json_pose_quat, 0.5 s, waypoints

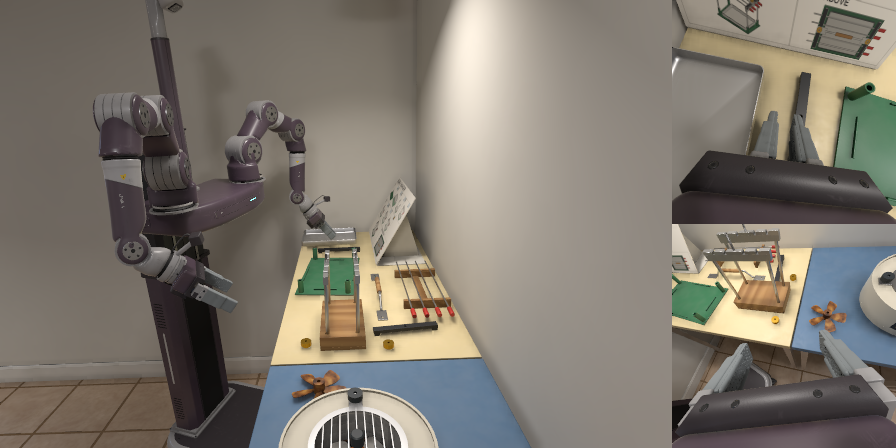R 330 -361 215, 58 49 -65, 64 -77 -1, 94. L 264 476 69, 58 21 -79, 34 -94 0, 20. Base. Camera 866 -1042 631, -34 89 -30, 94 34 -5
{"right": {"position": [0.330, -0.361, 0.215], "rotation": [0.146, -0.853, -0.307, -0.395], "gripper": 0.094}, "left": {"position": [0.264, 0.476, 0.069], "rotation": [0.055, -0.931, -0.164, -0.320], "gripper": 0.020}, "base": [0.000, 0.000, 0.000]}

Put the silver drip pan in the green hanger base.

{"right": {"position": [0.330, -0.360, 0.215]}, "left": {"position": [0.214, 0.520, 0.069]}, "base": [0.000, 0.000, -0.001]}
